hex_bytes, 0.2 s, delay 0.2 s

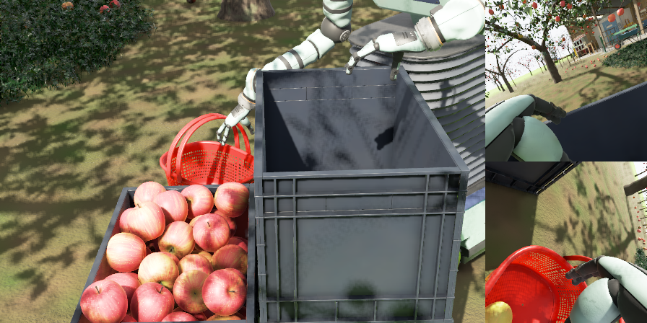R -54 810 1846, 5 93 35, -93 17 -32, 81, tips 13 -11 103, 18 88 105, 3 90 105. L 235 405 1215, -37 86 35, 92 31 22, 81, tips 13 10 103, 18 -89 104, 3 -89 105. Camera 1104, -2 44 90, 100 5 0

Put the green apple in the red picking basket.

7EE7DC7828008008000007F4801800800800800800800800800800800800800800000800800800800800800800800800
